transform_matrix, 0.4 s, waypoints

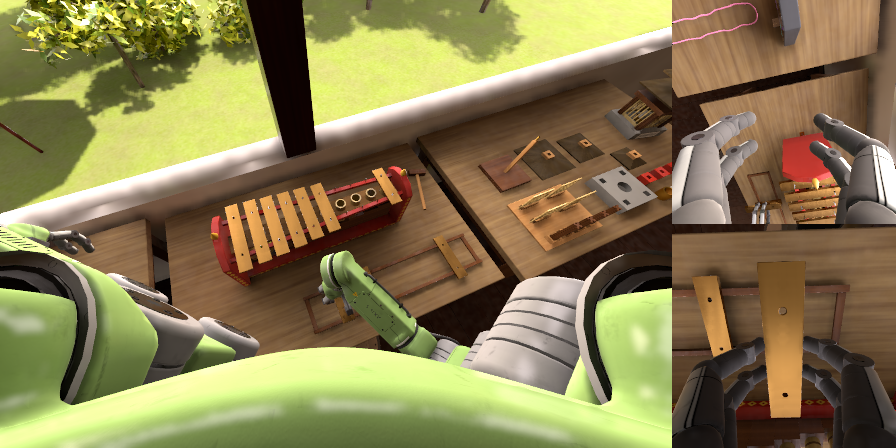R 256 -6 117, 0 0 -100, -37 93 0, 37, tips 18 -26 146, 18 26 146, -18 26 146, -18 -26 146. L 260 600 387, 0 0 -100, 99 15 0, 64, tips 18 40 147, 18 -39 146, -18 -39 146, -18 40 146. Base. Head 0 63. Camera 95 2 923, 45 0 -89, 0 -100 0
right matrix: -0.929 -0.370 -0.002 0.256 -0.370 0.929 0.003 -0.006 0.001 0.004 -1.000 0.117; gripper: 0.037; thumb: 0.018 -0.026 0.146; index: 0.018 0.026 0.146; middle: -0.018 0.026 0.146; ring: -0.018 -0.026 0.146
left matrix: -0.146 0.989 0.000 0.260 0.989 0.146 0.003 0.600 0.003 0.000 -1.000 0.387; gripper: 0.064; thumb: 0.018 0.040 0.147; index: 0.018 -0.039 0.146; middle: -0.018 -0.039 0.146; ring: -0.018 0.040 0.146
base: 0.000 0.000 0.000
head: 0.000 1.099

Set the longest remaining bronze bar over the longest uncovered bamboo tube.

right matrix: -0.929 -0.369 -0.003 0.342 -0.369 0.929 0.000 -0.007 0.003 0.001 -1.000 0.240; gripper: 0.021; thumb: 0.018 -0.012 0.141; index: 0.018 0.007 0.140; middle: -0.018 0.007 0.140; ring: -0.018 -0.006 0.140
left matrix: -0.146 0.989 0.000 0.260 0.989 0.146 0.004 0.600 0.004 0.000 -1.000 0.386; thumb: 0.018 0.041 0.147; index: 0.018 -0.040 0.147; middle: -0.018 -0.040 0.147; ring: -0.018 0.040 0.147
